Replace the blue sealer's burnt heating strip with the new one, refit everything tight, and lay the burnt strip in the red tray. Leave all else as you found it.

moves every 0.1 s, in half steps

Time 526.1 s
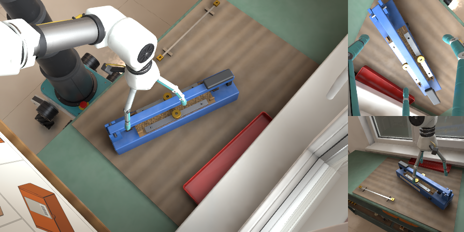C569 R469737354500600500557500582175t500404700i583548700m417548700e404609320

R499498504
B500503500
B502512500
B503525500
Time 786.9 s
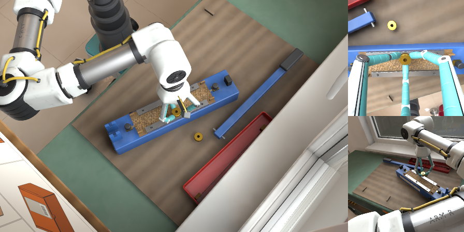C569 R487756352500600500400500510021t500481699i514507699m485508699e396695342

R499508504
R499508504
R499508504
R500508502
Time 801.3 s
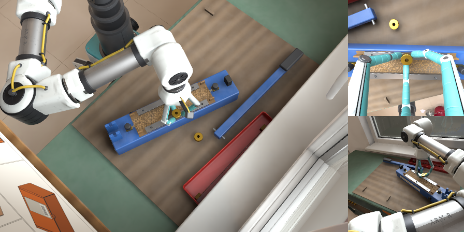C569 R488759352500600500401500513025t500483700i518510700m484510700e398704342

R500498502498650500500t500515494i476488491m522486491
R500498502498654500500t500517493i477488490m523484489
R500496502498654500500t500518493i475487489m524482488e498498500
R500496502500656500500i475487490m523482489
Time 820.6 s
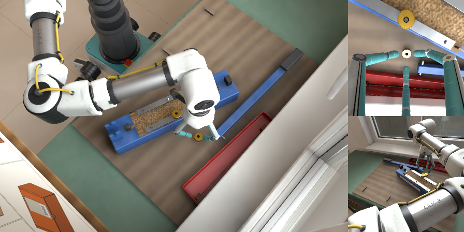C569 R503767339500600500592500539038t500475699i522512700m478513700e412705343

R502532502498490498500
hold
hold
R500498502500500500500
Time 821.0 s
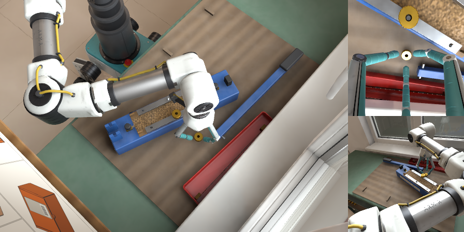C569 R503770340501600500591500541038t500475699i522512700m478513700e411707343

hold
hold
R500510502
R500524502
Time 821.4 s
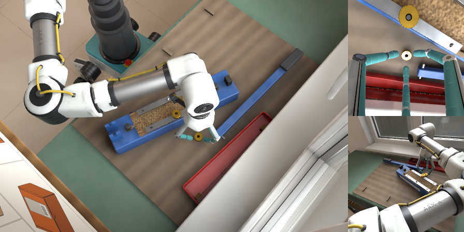C569 R503771339500600500591500541038t500475699i522512700m478513700e412707343

R500536502
R502536502
R501524504
hold
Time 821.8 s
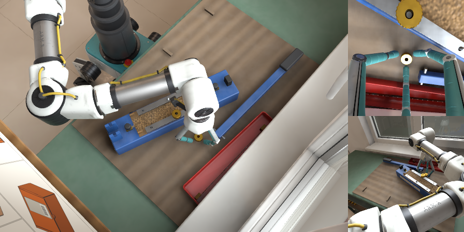C569 R504777339500600500591500541038t500475699i522512700m478513700e412710343

hold
Rt500503500i497499500m502498500
Rt500505500i495498500m504497500
R500498502t500505500i495498500m504497500
Rt500505500i495497500m504498500
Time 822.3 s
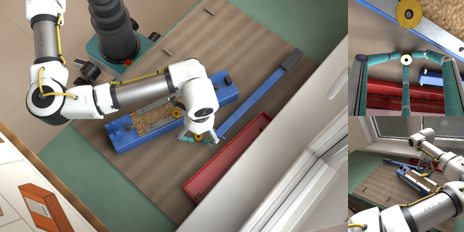C569 R504777340500600500591500541029t500479699i518511700m482510699e411710343

Rt500505500i495497500m504498500
Rt500505500i495497500m504498500
Rt500499500i500500499m504498500
Rt500505498i493496497m506497498
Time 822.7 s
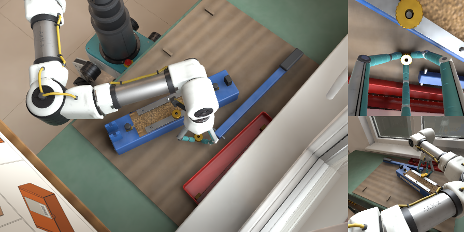C569 R504777339500600500591500541024t500482700i517510700m484509700e411710343

Rt500512495i484490493m515492494
Rt500515495i481489493m517491493
Ri481489493
hold
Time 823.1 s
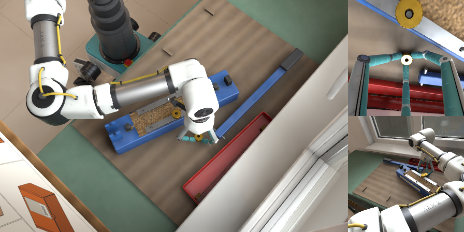C569 R504777339500600500591500541021t500484698i515510699m486508699e411710343

Ri481488493
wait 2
R500486502
R500476502
R500468502
R499468504
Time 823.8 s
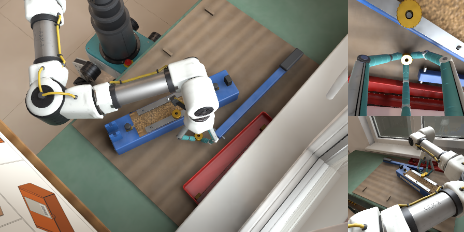C569 R504774339500600500591500541021t500484698i515509699m486508699e412709343

R499476504
hold
hold
hold
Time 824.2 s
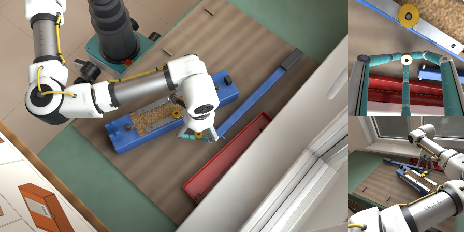C569 R504772340500600500591500541021t500484698i515509699m486508699e412708343

R497474504500494500500
R494448507500484500500
R486418518500454500500e496466497
R477406530500422500500e488460498
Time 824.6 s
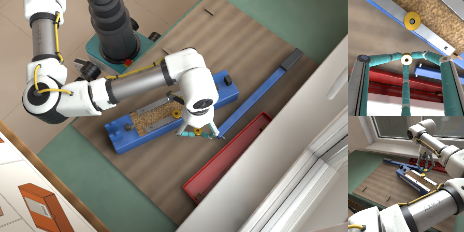C569 R502764341500600500584500554021t500484698i515509699m486508699e411706343

R469412541500392500500e478464497
R464428546500378500500
R462448547500370502500t500514496i479486492m520491492
R462464547500368502500t500516495i477485490m522489491
